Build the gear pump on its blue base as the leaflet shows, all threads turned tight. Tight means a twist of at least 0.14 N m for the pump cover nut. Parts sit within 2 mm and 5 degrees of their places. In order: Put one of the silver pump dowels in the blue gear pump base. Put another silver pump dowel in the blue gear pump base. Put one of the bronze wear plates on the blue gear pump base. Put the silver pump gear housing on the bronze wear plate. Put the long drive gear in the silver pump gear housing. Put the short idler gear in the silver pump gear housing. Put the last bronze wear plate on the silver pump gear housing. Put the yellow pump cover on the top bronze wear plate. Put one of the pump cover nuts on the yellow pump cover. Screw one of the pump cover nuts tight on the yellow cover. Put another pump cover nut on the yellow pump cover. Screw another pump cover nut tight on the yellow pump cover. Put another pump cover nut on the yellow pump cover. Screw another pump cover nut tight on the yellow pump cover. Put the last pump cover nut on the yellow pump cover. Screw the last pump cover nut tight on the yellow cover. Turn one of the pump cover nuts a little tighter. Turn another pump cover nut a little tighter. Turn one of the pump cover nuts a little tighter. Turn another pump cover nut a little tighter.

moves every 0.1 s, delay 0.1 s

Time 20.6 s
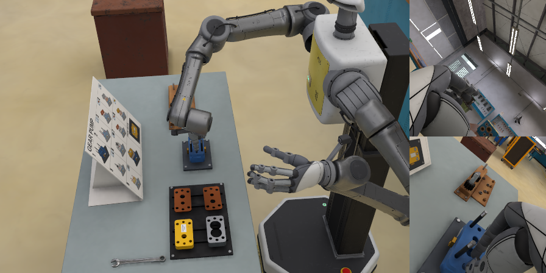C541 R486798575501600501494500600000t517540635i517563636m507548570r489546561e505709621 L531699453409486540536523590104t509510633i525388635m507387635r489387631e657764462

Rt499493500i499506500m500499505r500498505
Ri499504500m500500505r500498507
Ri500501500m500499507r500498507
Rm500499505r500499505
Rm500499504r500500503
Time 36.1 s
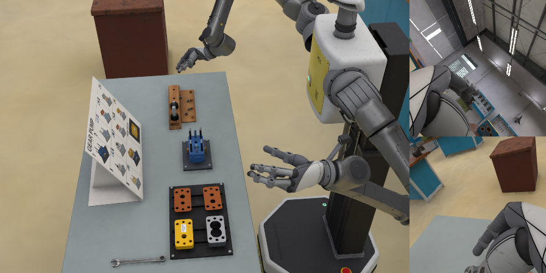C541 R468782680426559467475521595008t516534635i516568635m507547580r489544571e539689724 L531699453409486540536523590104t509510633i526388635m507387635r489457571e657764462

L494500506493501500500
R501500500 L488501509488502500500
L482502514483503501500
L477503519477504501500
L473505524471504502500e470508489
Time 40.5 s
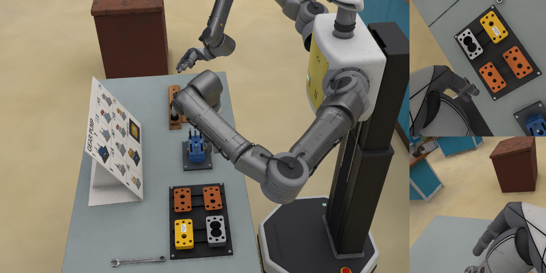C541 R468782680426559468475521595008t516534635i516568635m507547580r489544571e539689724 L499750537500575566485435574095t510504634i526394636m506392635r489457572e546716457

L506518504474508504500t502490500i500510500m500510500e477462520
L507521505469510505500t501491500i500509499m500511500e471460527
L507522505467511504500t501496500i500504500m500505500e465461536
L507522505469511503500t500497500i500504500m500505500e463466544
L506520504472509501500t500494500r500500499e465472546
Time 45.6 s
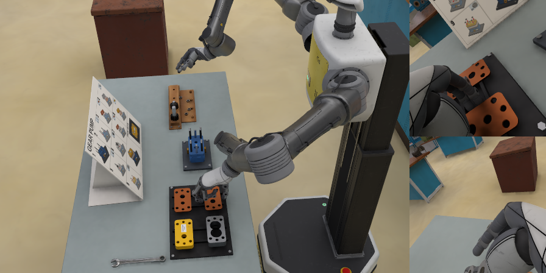C541 R468783680426559467475521595008t516534635i516568635m507547580r489544571e539689724 L500816527501600500600499509062t512488634i526410636m507410635r489457571e538709464

Lt501496500i500505500m500505500
Lt501496500i500505500m500505500
Lt499500500i500501500m500501500
Lt500494500i500502500m500502500r500500499
Lt501488499i499504500m500504499r500500497
Lt501485498i499506499m500506498
Lt501486498m500507498r500500497
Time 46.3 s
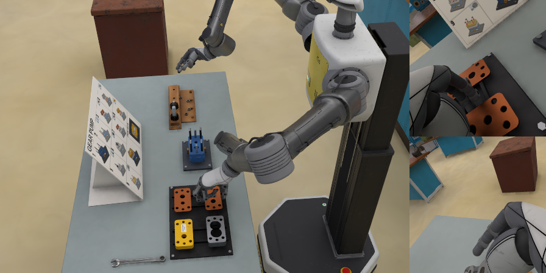C541 R468783680426559467475521595008t516534635i516568635m507547580r489544571e539689724 L500816527501600500600499509054t513484634i525414636m507414635r489457569e538709464

Lt501485498i500509499m500509498r500500497
Lt501485498r500500497
L501498500t501485498r500500497
L501495500t501485498i499508499r500499497
L501492500t501485498r500499497
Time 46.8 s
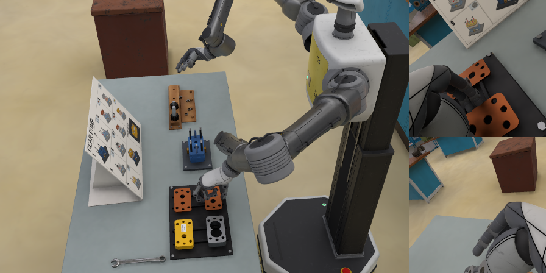C541 R468783680426559467475521595008t516534635i516568635m507547580r489544571e539689724 L500816527501600500600498509053t513484634i526415635m507415635r489457564e538709464

L501489500t501485498m499508499r500499497
L501487500t501485498r500499498
L501485500t501485498
L501488500t501485498r500498499
Lt501485498
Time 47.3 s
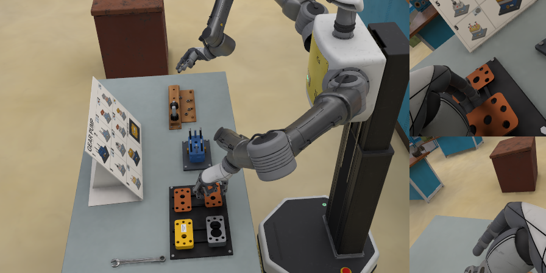C541 R468783680426559467475521595008t516534635i516568635m507547580r489544571e539689724 L500810527501600500600499509053t513484634i526415635m507415636r489455561e540704463

L501498500t501485498
Lt501485498m500508498
Lt501485498
L501493500t500485498
L501483500t500485498
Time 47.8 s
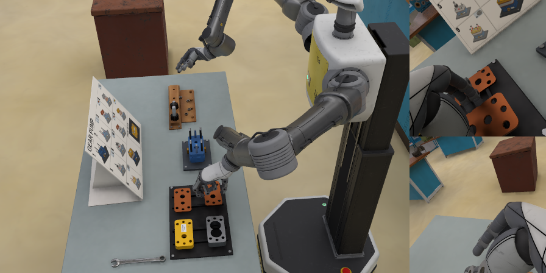C541 R467783680426559467475521595008t516534635i516568635m507547580r489544571e539689724 L500808527501600500600499509053t513484634i526415635m507415635r489454560e540704463

L500472504t500485498e502480503
L498465512t500485498e498475507
L494464524t500485498
L490469535t500485498
L488474543t500485498
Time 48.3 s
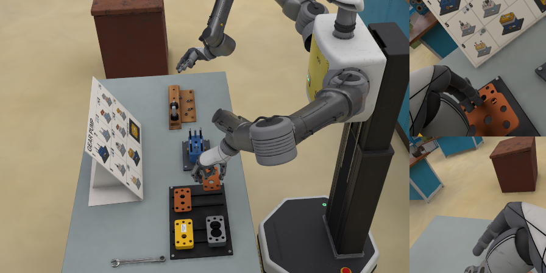C541 R468783680426559468475521595008t516534635i516568635m507547580r489544571e539689724 L497792538501600500600499509053t513484634i526415635m507415635r489454560e537694468

L487478546500501500500t500485498
L487482545t500485498
L488487543500501500500t500485498e472495537
L489492542t500485498e473498538
L489496541t500485498e475503537
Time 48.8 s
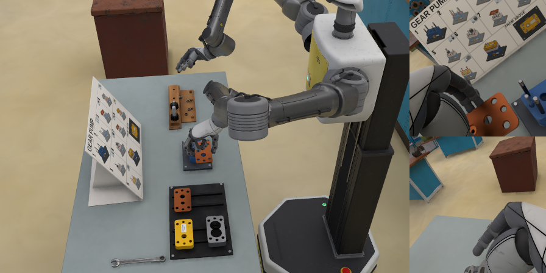C541 R468783680426559468475521595008t516534635i516568635m507547580r489544571e539689724 L492786559502600500600498508053t513484634i526415635m507415635r489454560e523691486

L489498541501501500500t500485498e478506535
L489499541t500485498e480506536
L489499541t500485498
L490499540t500485498
L492503532t500485498
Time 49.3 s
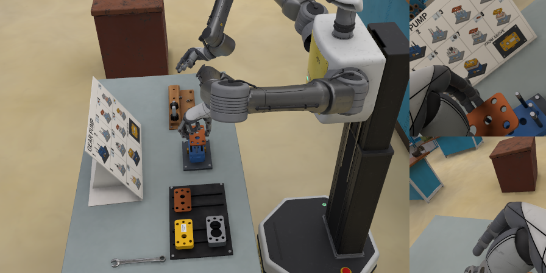C541 R467783681426559467475521595008t516534635i516568635m507547580r489544571e539689724 L486786583502600500600498507053t513484634i526415635m507415635r489454560e514693506

L496510518t500485498
L499511506t500485498
L501506500t500485498
L501501498t500485498
Lt500485498
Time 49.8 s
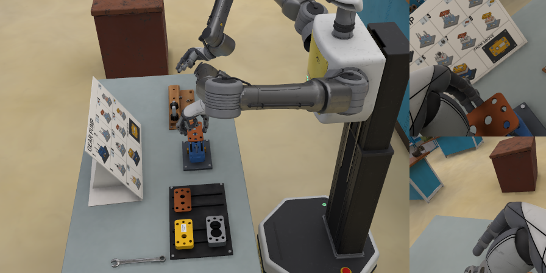C541 R467783680426559467475521595008t516534635i516568635m507547580r489544571e539689724 L485790586502600500600498507053t513484634i526415635m507415635r489454560e511697511

Lt500485498
Lt500485498
Lt500485498
L501498498t500485498
Lt500485498
Lt500485498
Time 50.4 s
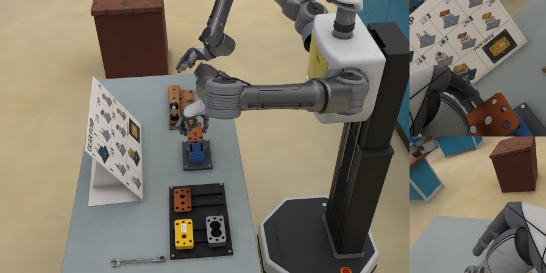C541 R468783680426559467475521595008t516534635i516568635m507547580r489544571e539689724 L485790586502600501600498507053t513484634i526415635m507415635r489454560e512697511

Lt500485498
Lt500485498
Lt500485498
L503501498500501500500t500485498
L504503498t500485498
L503504498t500485498
L502504499t500485498i500507499
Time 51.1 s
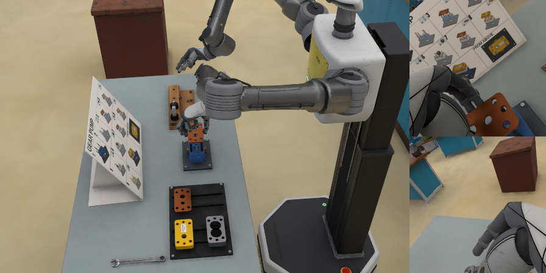C541 R468783680426559467475521595008t516534635i516568635m507547580r489544571e539689724 L485791586502600500600498506053t513484634i526415635m507415635r489454560e511698511

L502506499t500485498
L502508499t500485498
L501508499t500485498
L501507499t500485498
L501507499t500485498
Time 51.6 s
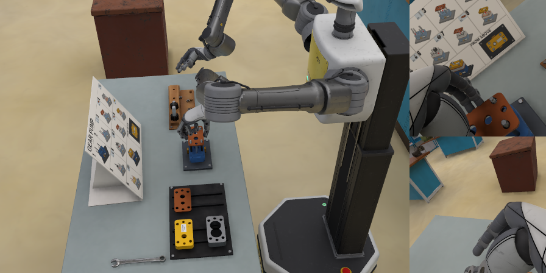C541 R468783680426559467475521595008t516534635i516568635m507547580r489544571e539689724 L485796586502600500600498507053t513484634i526415635m507415635r489454560e511701511

L502508499t500485498
L502510499t500485498
L501513499t500485498
L501514499t500485498
L502513499t500485498
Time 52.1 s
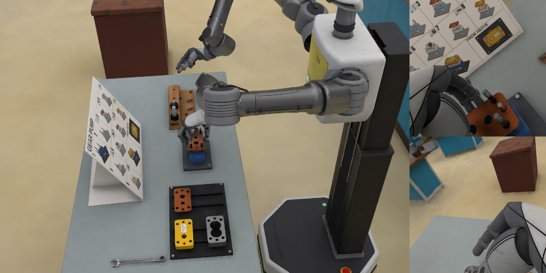C541 R468783680426559467475521595008t516534635i516568635m507547580r489544571e539689724 L485801586502600500600498506053t513484634i526415635m507415635r489454560e510705513

L502513499t500485498
L502513498t500485498
L501510496t501485498i499508499
Lt501486498
Lt501485498
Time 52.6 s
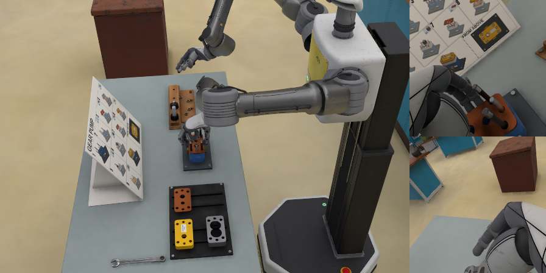C541 R468783681426559467475521595008t516534635i516568635m507547580r489544571e539689724 L485805587501600499600499506053t513484634i525414635m506415635r489454559e509707514

Lt501485498r500499501
L501501496t501489499i500506500m500506499
Lt500496500i500502500m500502500
Lt500501500i500499500m500499500r500501500
hold
Lt500501500i500499500m500499500
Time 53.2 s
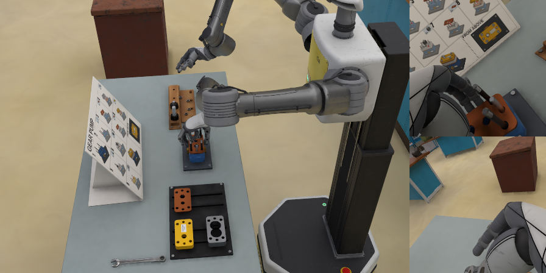C541 R468783681426559467475521595008t516534635i516568635m507547580r489544571e539689724 L485805587501600499600499506056t513485634i526413635m506413635r489454559e509708514

Li500499500m500499500r500499500
Lt500503500i500497500m500497500
Lt499506500i500494500m500495500r500500504
Lt499505500i500496500r501502509
Lr501502509
Lr500500512
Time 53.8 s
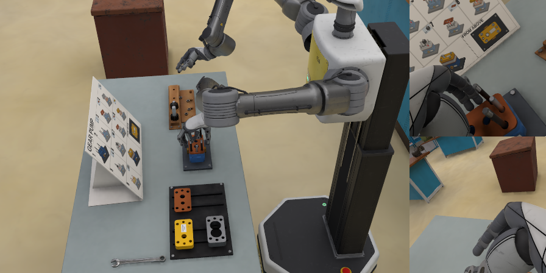C541 R468783681426559467475521595008t516534635i516568635m507547580r489544571e539689724 L486805587501600499600499506067t512491634i526408635m506408635r489457563e509708514

L499497495r500498510
L500492496r500498509
L502483496t500499500r500499506
L503476495t500501500i500498500m500498500r500499504
L505474482t500502500i500497500m500497500r500499503
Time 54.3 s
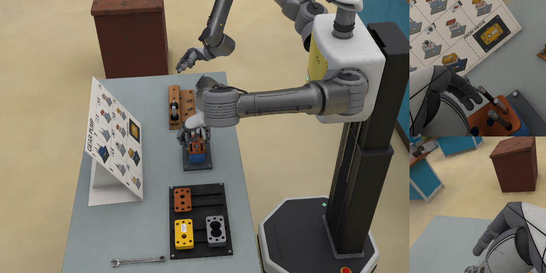C541 R467783680426559467475521595008t516534635i516568635m507547580r489544571e539689724 L485799585502600500600498506068t512491634i526407635m506407635r489455577e510703512

L508479467r500501496
L511488450r500501494
L513496441r500501494
L515500437500500500500r500501497e530490448
L515500437
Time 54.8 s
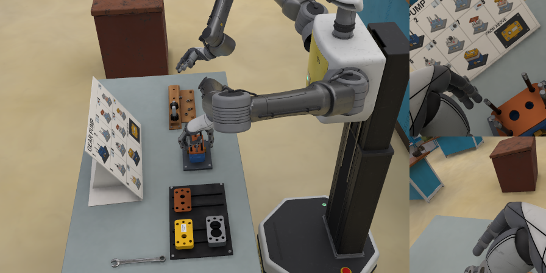C541 R467783680426559467475521595008t516534635i516568635m507547580r489544571e539689724 L490794561501600501600499506072t511493634i526405635m506405635r489456572e521696488

L515500438
L515501438
L515501437
L515501438e550492459
L514500437499500501500e552491464
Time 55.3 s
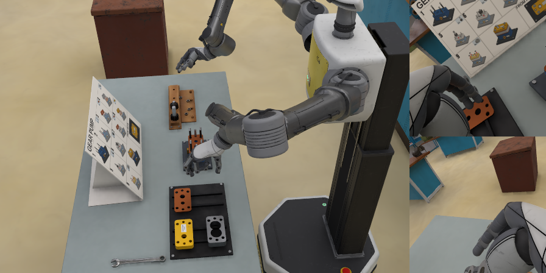C541 R468783680426559467475521595008t516534635i516568635m507547580r489544571e539689724 L496794528501600501600499506072t511493634i526405635m506405635r489457571e544692462

L514500438e553492469
L514500438e555494472
L514501440e553496477
L513503446e545498483
L511506455e533500489
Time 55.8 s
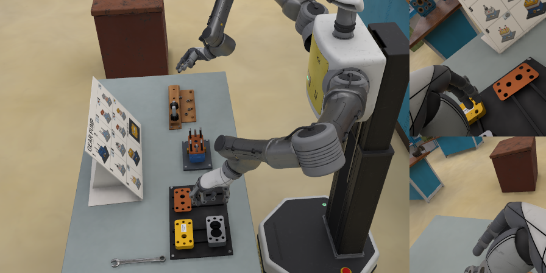C541 R468783680426559467475521595008t516534635i516568635m507547580r489544571e539689724 L501795500500600500600500506072t511493634i526405635m506405635r489457571e571689448

L507511473e513503495
L503515489
L501512498
hold
hold
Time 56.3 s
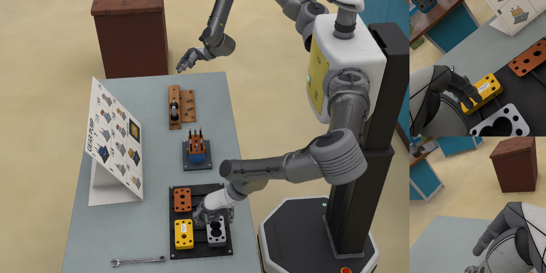C541 R467783680426559467475521595008t516534635i516568635m507547580r489544571e539689724 L503801490501600500600499506072t511493634i526405635m506405635r489457571e574691446

hold
hold
hold
L500499501
L500499502
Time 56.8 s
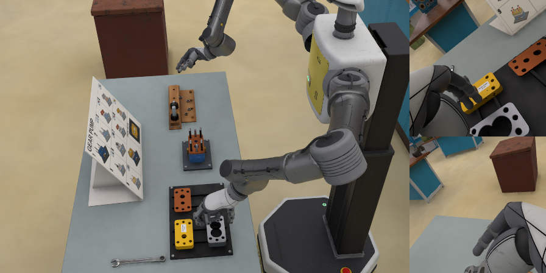C541 R468783680426559467475521595008t516534635i516568635m507547580r489544571e539689724 L503801490500600500600500506072t511493634i526405635m506405635r489457571e574691446

hold
hold
hold
L501509500
L501519500
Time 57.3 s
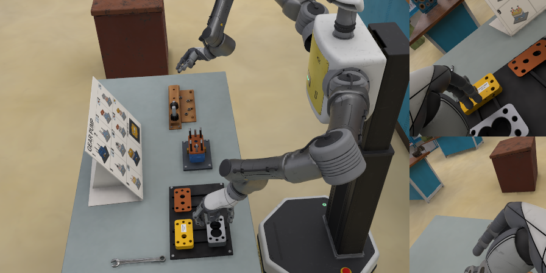C541 R468782680426559467475521595008t516534635i516568635m507547580r489544571e539689724 L502802490500600500600500506072t511493634i526405635m506405635r489457571e573692446

L501523500
L501520499
L502517500
L502513500
L502507501
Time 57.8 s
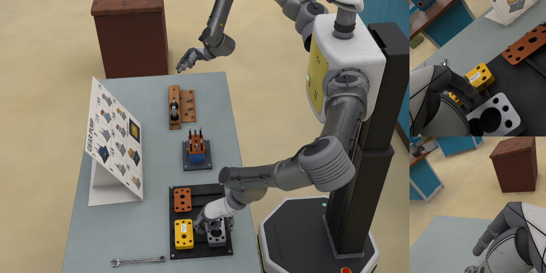C541 R468783680426559467475521595008t516534635i516568635m507547580r489544571e539689724 L503812490501600500600499506072t511493634i526405635m506405635r489457571e568698447

L501502501
hold
Lt500499500i500502500m500502500
Lt501496500i500505500m500505500
Li500505500
Lt501496500i500505500m500505500
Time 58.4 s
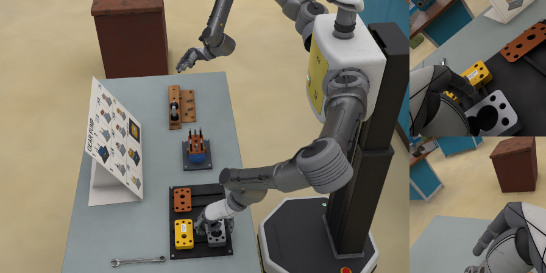C541 R468783680426559467475521595008t516534635i516568635m507547580r489544571e539689724 L503813490500600500600500506067t512491634i526408635m506408635r489457571e568699447

Lt501496500i500505500m500505500
Lt501496500i500505500m500505500
Lt501496500i500505500m500505500
Lt501496500i500499500m501500500
Lt500497500i500501500m500502500
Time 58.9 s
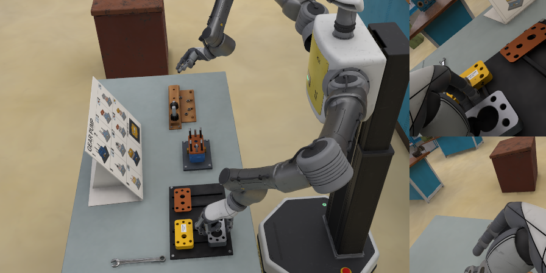C541 R468783680426559467475521595008t516534635i516568635m507547580r489544571e539689724 L503813490500600500600500506056t513486634i526413635m507414636r489457571e568699447

L501499500t501489499i499505500m500505499r500500498
Lt501481498i499510499m500510498r500500497
Lt501479497i499511499m500511497r500500497
Lt501477496i499512498m500512497r500500497
Lt501477496m499512497r500500497
Lt501477496r500500497
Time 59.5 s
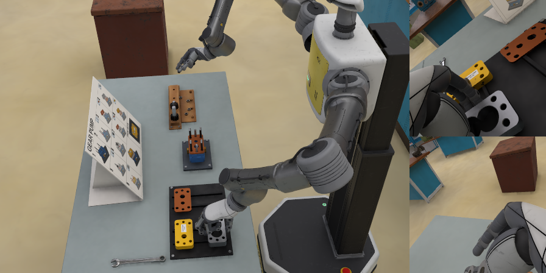C541 R468783680426559467475521595008t516534635i516568635m507547580r489544571e539689724 L503813490500600500600500506053t513484634i526416635m507415635r489457567e568699447

L501497500t501477496r500499497
L501494500t501477496m500512497r500499497
L501490500t501477496r500499497
L501488501t501477496r500499497
L501485501t501477496
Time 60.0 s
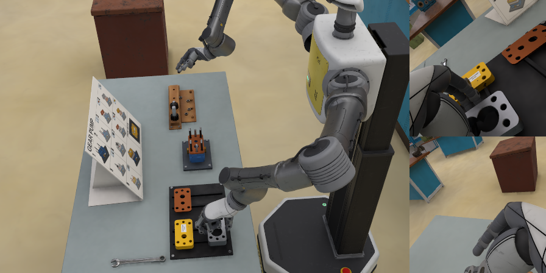C541 R468783680426559468475521595008t516534635i516568635m507547580r489544571e539689724 L503809490500600500600500506053t513484634i525416635m507416635r489455561e569697446

L501485501t501477496r500499499
Lt501477496r500498499e499493502
L501496501t501477496
Lt501477496
L501499500t501477496
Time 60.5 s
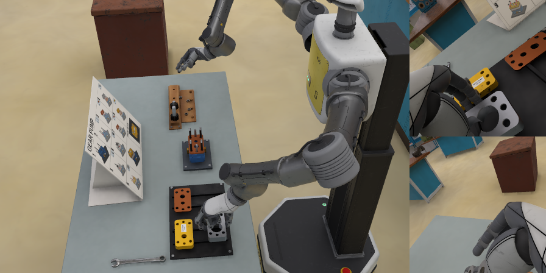C541 R468783680426559467475521595008t516534635i516568635m507547580r489544571e539689724 L502806490500600500600500506053t513484634i525416635m507416635r489453560e570694447

Lt501477496
Lt501477496
L502498500t501477496
Lt501477496
Lt501477496
Lt501477496
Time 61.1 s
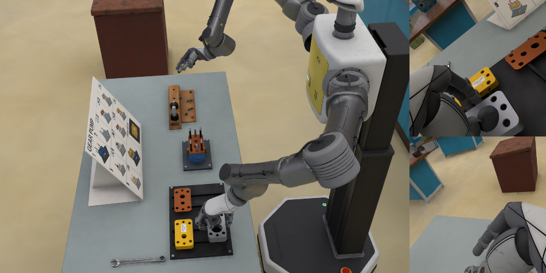C541 R468783680426559468475521595008t516534635i516568635m507547580r489544571e539689724 L503806490500600500600500506053t513484634i525416635m507416635r489453560e571694446

Lt501477496
Lt501477496
L501492501t501477496i500511499
L501481501t501477496
L500471508t501477496
L497467522t501477496
L493471537500499500500t501477496
L490479549t501477496e464493515
